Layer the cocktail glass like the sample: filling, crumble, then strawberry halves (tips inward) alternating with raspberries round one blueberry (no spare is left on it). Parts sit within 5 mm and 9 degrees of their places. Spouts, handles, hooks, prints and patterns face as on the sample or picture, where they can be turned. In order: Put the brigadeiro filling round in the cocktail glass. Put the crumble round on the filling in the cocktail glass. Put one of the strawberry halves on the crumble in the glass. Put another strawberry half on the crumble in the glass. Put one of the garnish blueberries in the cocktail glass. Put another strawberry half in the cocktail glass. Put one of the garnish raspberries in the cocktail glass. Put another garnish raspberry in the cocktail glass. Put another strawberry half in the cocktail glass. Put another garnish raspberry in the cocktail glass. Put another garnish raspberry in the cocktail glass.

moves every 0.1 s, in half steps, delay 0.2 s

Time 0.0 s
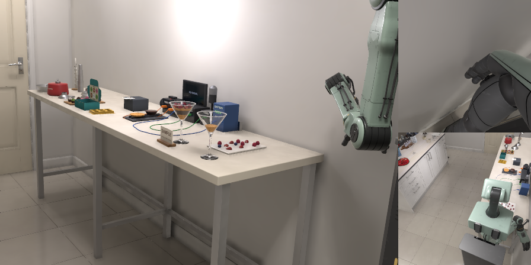C513 R659597634505599514594500467115t519487648i527625649m505626650r484626645e628568550

hold
R496498502500496500500
R489494501500490500500
R482494501501482498500
R478496502503474500500
R472498503503470500500
R469500503503466500500
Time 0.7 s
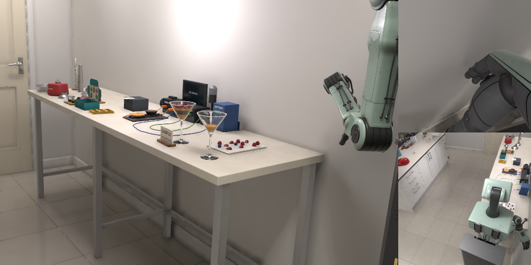C513 R656596634504599515597500477115t519487648i527625649m505626650r484626645e628569548

R468500505502464501500
R468500505502466501500
R466498504503466500500
R466498504502464501500
R468498505502464501500
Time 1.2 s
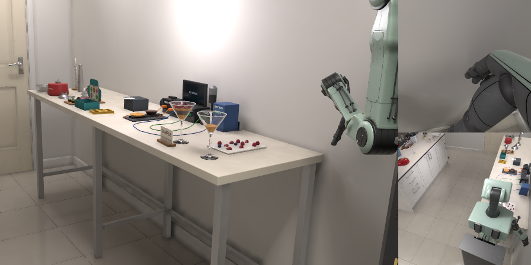C513 R648596635499599517600500509115t519487648i527625649m505626650r484626645e629568539

R467498506502464501500
R467496506500464500500
R467496506498466499500
R467496506497466500500
R467496506497464500500
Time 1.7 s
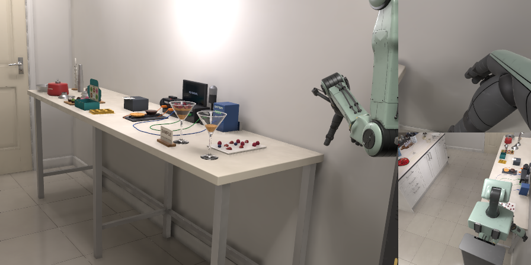C513 R638595637493599516590499543115t519487648i527625649m505626650r484626645e631568531

R467494506498464499500
R467492506498464499500
R467492506497466497500
R465494505495466496500
R464492507497466495500
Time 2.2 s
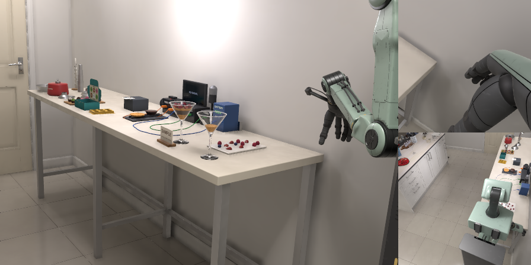C513 R628594638491599510571500571115t519487648i527625649m505626650r484626645e631567529

R465490508497466495500
R465490508495466493500
R464488507495466493500
R464488507496466492500
R465488505496466492500
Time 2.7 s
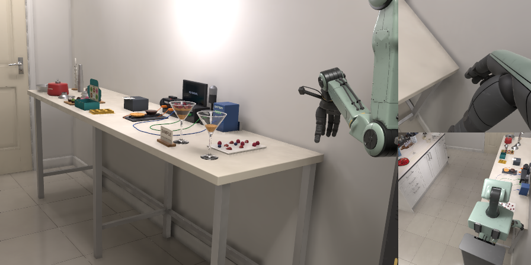C513 R619591640495600503544499590115t519487648i527625649m505626650r484626645e631568531

R465488505498466490500
R464488507498466490500
R464488507498466490500
R464486507500466490500
R463486504500466490500
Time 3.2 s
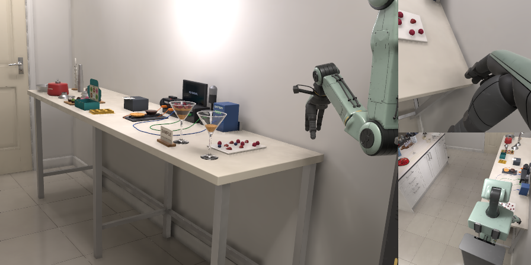C513 R609588642504600500512500599115t519487648i527625649m505626650r484626645e631568537

R463484504500468490500
R463484504500468490500
R463484504502466488500
R465484505503466490500
R465482505503466490500
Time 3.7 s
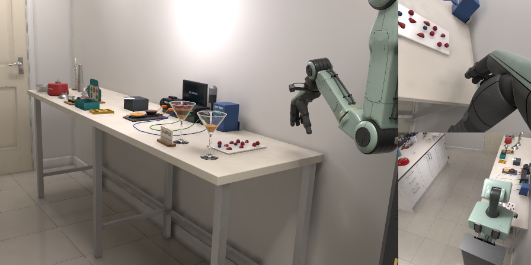C513 R599584643515599503480500598115t519487648i527625649m505626650r484626645e629569542

R463482504503466490500
R463482504505466491500
R465480505506468492500
R463480504505468494500
R463480504505466494500
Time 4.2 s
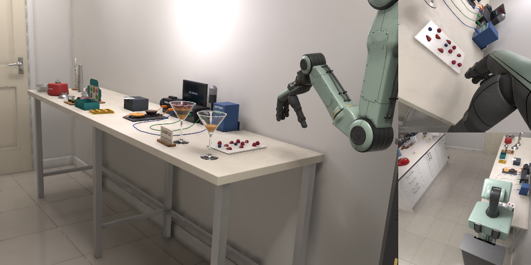C513 R590579645523596514449500586115t519487648i527625649m505626650r484626645e627569547

R465478505505466494500
R465478505507466495500
R465476505507466495500
R465476505507466495500
R465476505505466497500
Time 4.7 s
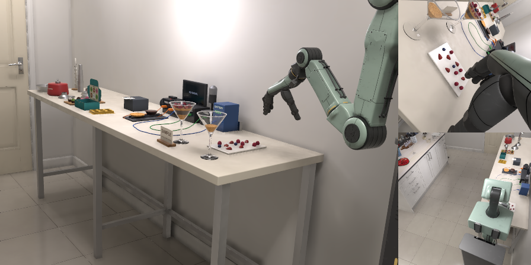C513 R580573647522594527424499565115t519487648i527625649m505626650r484626645e624568552

R467476506505466497500
R467474506507464498500
R465474508507464498500
R465474508506466499500
R467474506506468499500
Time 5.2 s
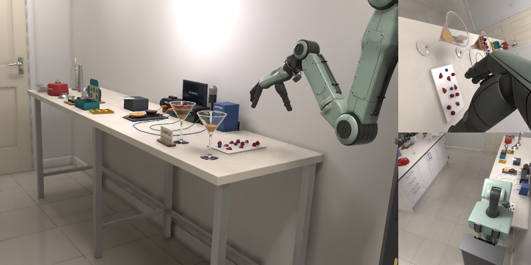C513 R570566649515591539407500536115t519487648i527625649m505626650r484626645e621567560

R469478506506470499500
R474486507503474500500
R482496506502480501500
R490502502502488501500
hold
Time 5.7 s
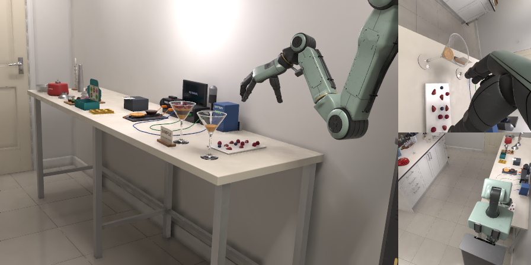C513 R561560651504589546400500508115t519487648i527625649m505626650r484626645e617565568

hold
R500500500
R499494502
R499480502e499482502
R500466500e501464498
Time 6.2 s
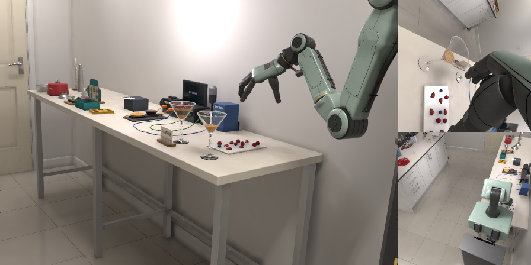C513 R560560651502588547400499505115t519487648i527625649m505626650r484626645e617565569

R501460498e503458497
R501468498e503464497
R500480500e501478498
hold
hold
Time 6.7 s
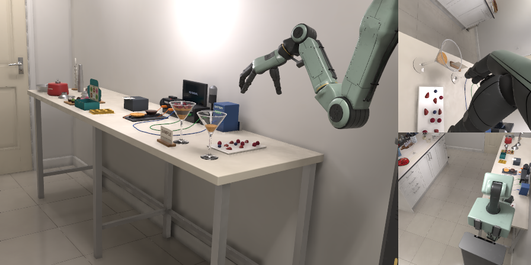C513 R560551651501588547400499505115t519487648i527625649m505626650r484626645e617557569

R500500500
hold
hold
B500500501
B500500504
B501500509
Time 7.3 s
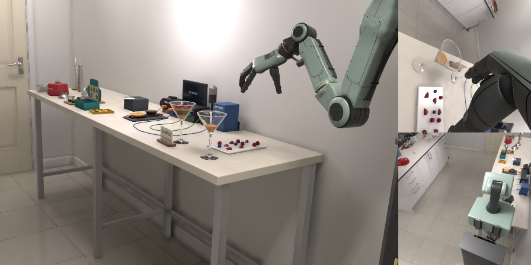C513 R560551651502588547400499505115t519487648i527625649m505626650r484626645e617556569

B502500513
B502500517
B502500521
R498500499 B503500525
B504500529
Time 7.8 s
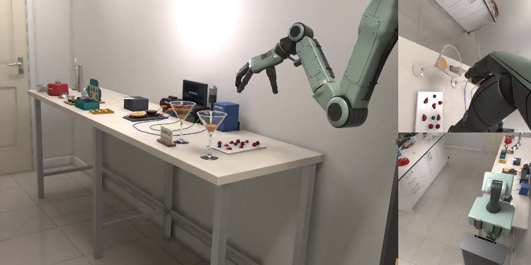C513 R555551649500588547400499501115t519487648i527625649m505626650r484626645e615556569

B504500533
B504500536
R499500499 B504500539
B505500543
B505500547
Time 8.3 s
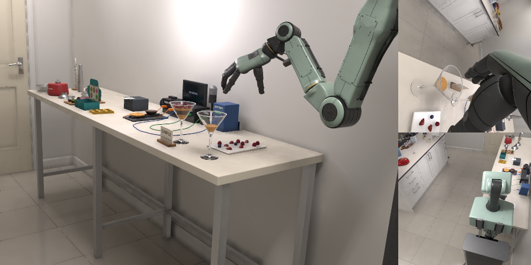C513 R540551640494588546401499490115t519487648i527625649m505626650r484626645e609556567

B506500550
B506500552
B506500555
R500500500500498500500 B506500558
B507500560
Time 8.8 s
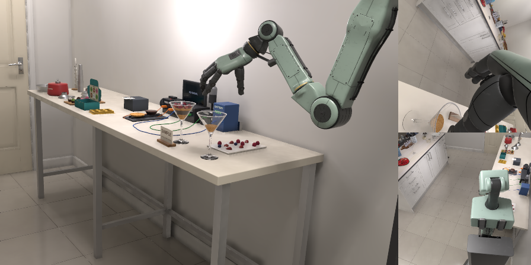C513 R520551622486588545404499472115t519487648i527625649m505626650r484626645e600556564

B508500562
B508500564
R497500499 B507501566
B507501567
B508501568
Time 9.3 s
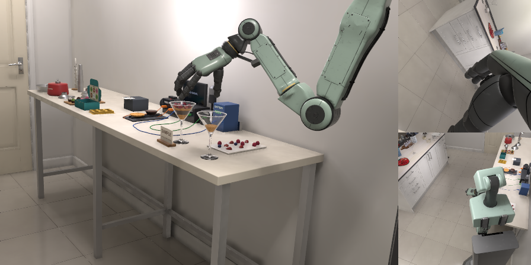C513 R498551595476588540414499450115t519487648i527625649m505626650r484626645e591556557

B508501569
R500500500 B508501570
B508501570
B509501571
B508501571
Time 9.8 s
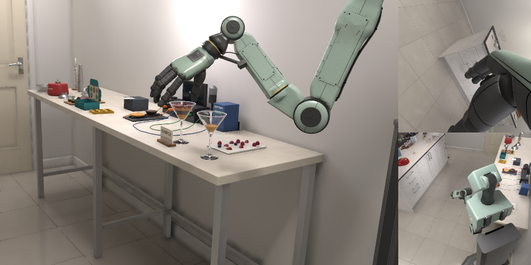C513 R483551559466588532430499429115t519487648i527625649m505626650r484626645e582556546

B508501570
B508501569
B508501569
B508501568
B508501567
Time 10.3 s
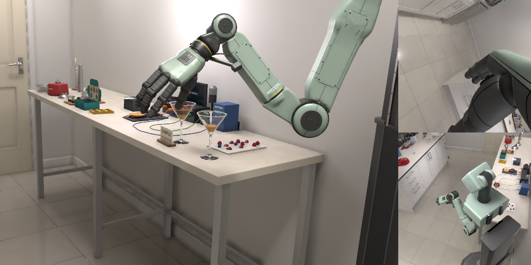C513 R477551519459588522452499412115t519487648i527625649m505626650r484626645e576556534

B507501565
B507501564
B507501562
B507501560
B506501557
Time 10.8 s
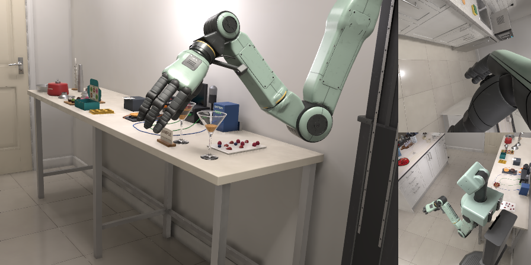C513 R482551481454588511476499403115t519487648i527625649m505626650r484626645e574556520

B506501555
B506501552
B506501549
R499500502 B505501546
B504501543
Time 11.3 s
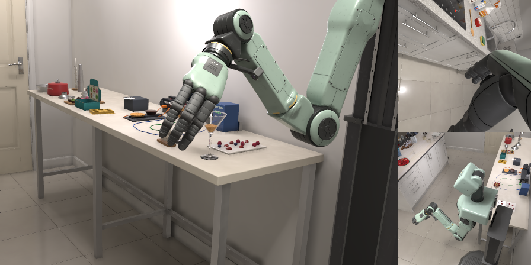C513 R494551451453588501498499400115t519487648i527625649m505626650r484626645e574556509

B504501540
B504501537
B504501533
B503501528
B502501524
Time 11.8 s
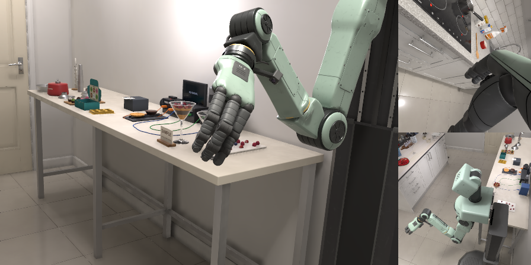C513 R506551430454588493514499401115t519487648i527625649m505626650r484626645e576556501

B502500521
B502500518
R500500503500502500500 B501500513
B501500509
B501500505
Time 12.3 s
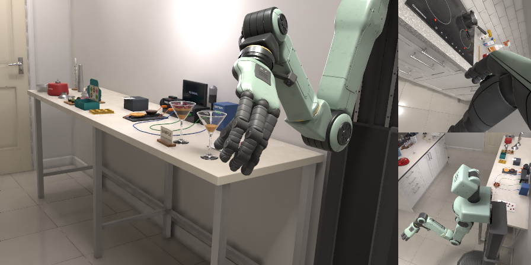C513 R515551420455588489523499403115t519487648i527625649m505626650r484626645e578556497

hold
B502500497
B505500494
R499500498 B507500490
B510500486
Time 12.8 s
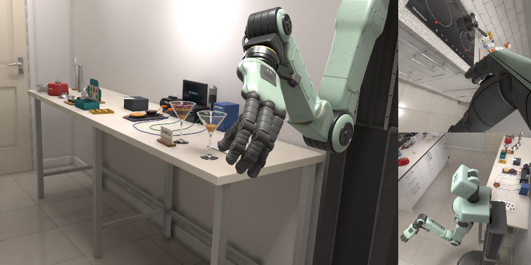C513 R516551418455588488523499403115t519487648i527625649m505626650r484626645e578556496

B513500483
B515500479
R498500501 B517500476
R498500501 B520500474
B522500471
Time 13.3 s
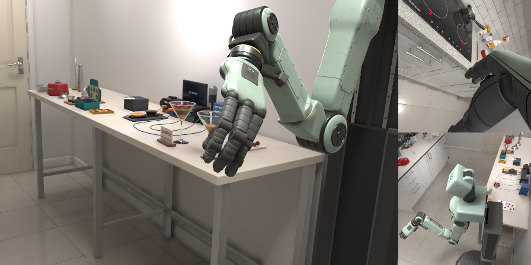C513 R507551419454588491519499402115t519487648i527625649m505626650r484626645e573556493

B524499466
B527499463
R499500501 B530499461
B531499458
B533498455
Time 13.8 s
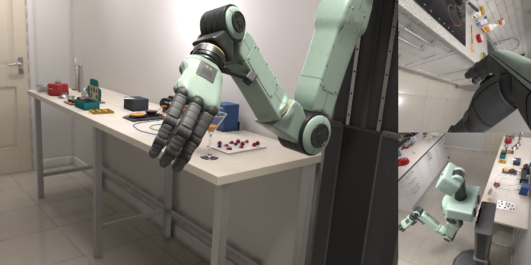C513 R487551421453588495508499400115t519487648i527625649m505626650r484626645e560556488

B536498453
R499500502 B538498452
B539498450
B541497447
B544497445
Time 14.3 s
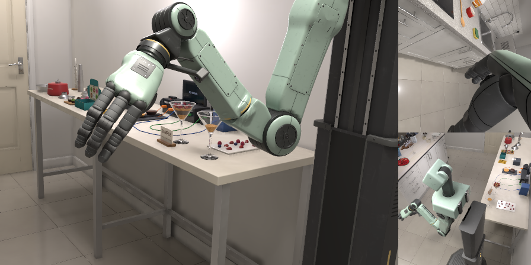C513 R458551430453588503492499400115t519487648i527625649m505626650r484626645e541556484

B545497445
B547497444
B548497442
B550496441
B551496440
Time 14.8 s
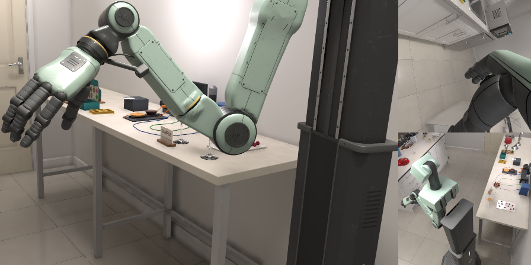C513 R423551448455588513472499404115t519487648i527625649m505626650r484626645e516556483

B552496440
B553496439
B554496437
R500500502 B555496436
B556496434
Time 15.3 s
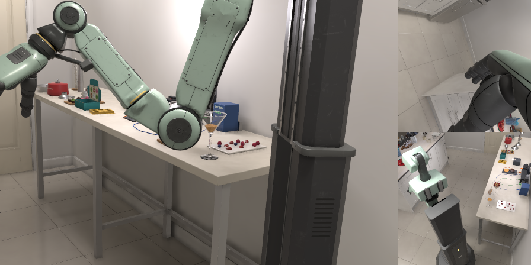C513 R388551476459588523449499414115t519487648i527625649m505626650r484626645e486556489

B557496433
B558496432
B558495431
B559495431
B559495432
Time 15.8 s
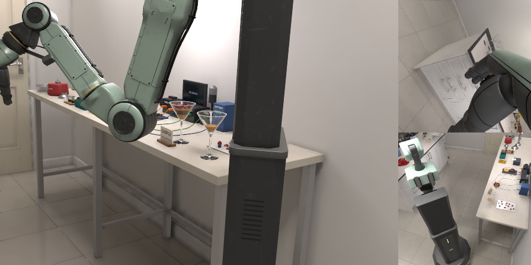C513 R358551516467588533429499430115t519487648i527625649m505626650r484626645e457556502

B559495432
B559495431
B559495432
B559495432
B559496433
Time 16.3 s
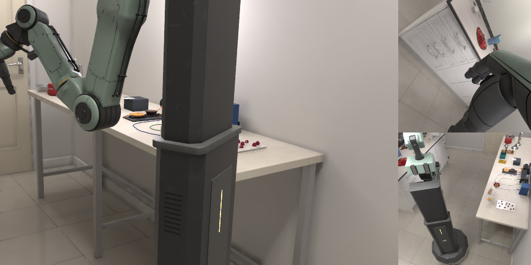C513 R339551565477588541412499452115t519487648i527625649m505626650r484626645e430556525

B559496434
B558496433
B557496434
B556496435
B556496436
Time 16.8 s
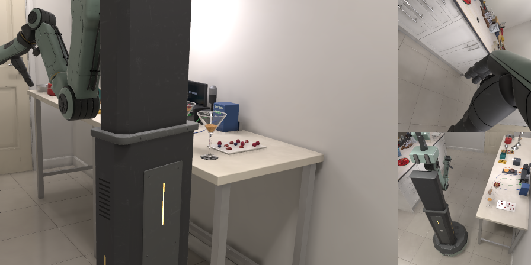C513 R335551618489588545402499478115t519487648i527625649m505626650r484626645e411556554

B556496437
B555497439
B553497440
B552497441
B551497442
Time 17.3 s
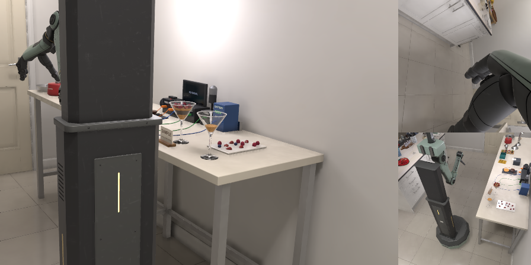C513 R344551667501588547400499505115t519487648i527625649m505626650r484626645e401556585

B550497444
B548497445
B547498447
B545498449
B544498450
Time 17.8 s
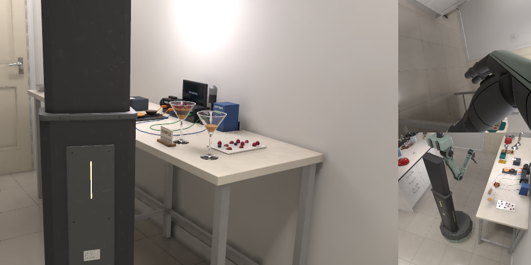C513 R364551708513588545404499528115t519487648i527625649m505626650r484626645e399556615

B542498452
B541498454
B539498456
B537499459
B534499462
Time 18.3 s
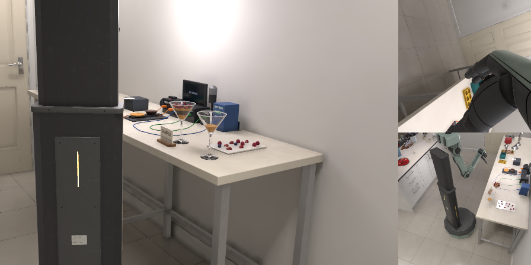C513 R387551738521588542412499547115t519487648i527625649m505626650r484626645e403556640

R498498498 B532499463
B530499465
B528499468
B526499471
B524500474
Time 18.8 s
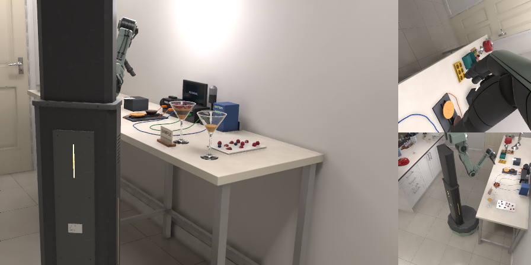C513 R409551758528588538420499560115t519487648i527625649m505626650r484626645e410556658

B522500476
B519500477
B517500479
B514500482
R498500498 B512500485
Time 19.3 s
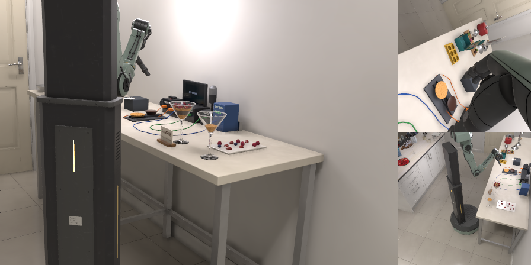C513 R426551770531588534427499568115t519487648i527625649m505626650r484626645e416556671

B509500487
B507500490
B505500493
hold
hold
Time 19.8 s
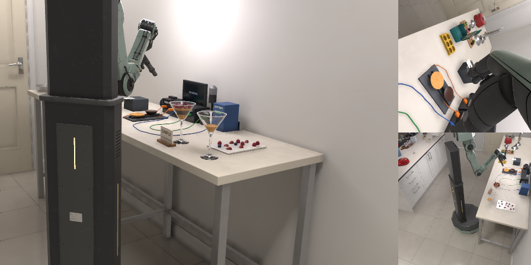C513 R434551775533588533431499572115t519487648i527625649m505626650r484626645e419556676

hold
B500500500 E499500
E486501
E458503
E425505
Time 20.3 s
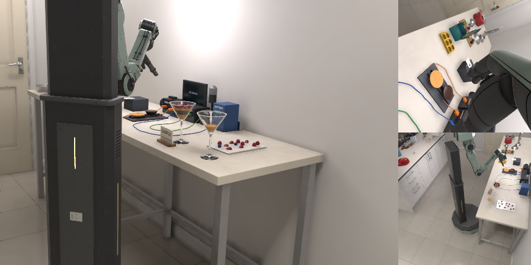C513 R435551775533588533431499572115t519487648i527625649m505626650r484626645e420556676

E399506
E389506
E398506
E426505
hold
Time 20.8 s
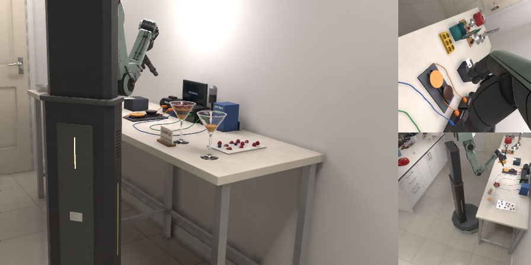C513 R435551775533588533431499572115t519487648i527625649m505626650r484626645e420556676

hold
hold
hold
hold
hold
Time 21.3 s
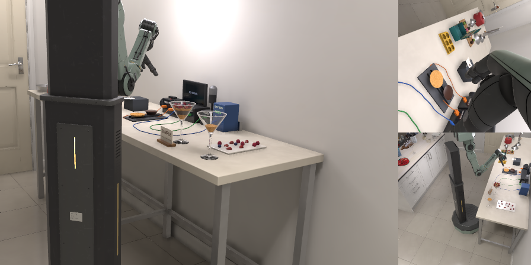C513 R435551775533588533431499572115t519487648i527625649m505626650r484626645e420556676

hold
Rm500499500
Ri498500500m500482500r500490501
Ri495500500m500452485r500456495
Ri493500499m502436458r502427464
Rm503451444r503439441
Rm503478458r503471448
Rr501496471
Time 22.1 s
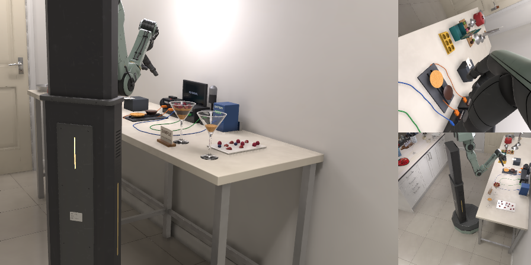C513 R435551775533588533431499572089t519487648i521625649m506564620r485561624e420556676

hold
Rr500500495
hold
hold
hold
hold
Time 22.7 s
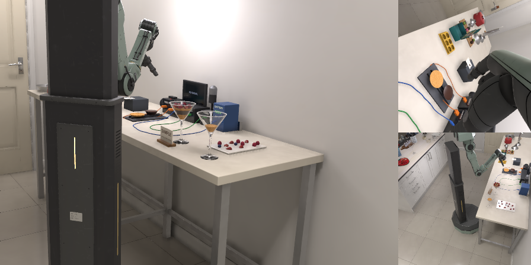C513 R435551775533588533431499572083t520487647i520625648m508553590r487548580e420556676

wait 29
R500498500i500498501
R500490508t500503501i500490502
R500486521499500501500t500507501i500486502
R501504540497498503500t500510501i500486501
R502530557497498503500t500511500i500496499
R503548567497496503500t500510500i500497500
R504554574500494503500t500508501i500492500m500500498r500500499
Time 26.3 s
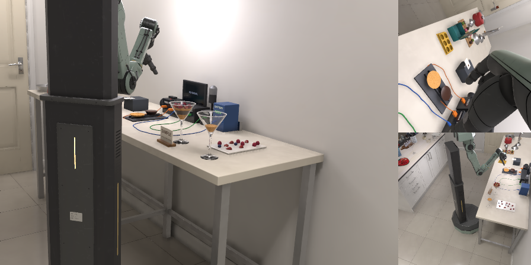C513 R435550780532589532430499572069t520494649i520611650m508553590r487548580e421554681

R506556575503494500500t500501500i500498500m500500499
R506558575504494499500t499500500i499500500
R506558575507492496500t500500499i500503500
R506560575506492495500r500500501
R506560575507492493500t500501500i500501500
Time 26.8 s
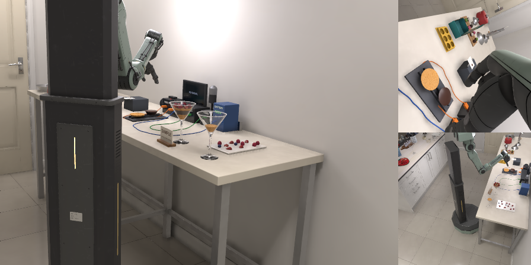C513 R436565800530590532427499569057t520503649i520606650m508553589r487548579e422551690

R506558575509492495500
R504558574509494495500
R503558572509496495500
R502558565507496496500
R501554555506496498500
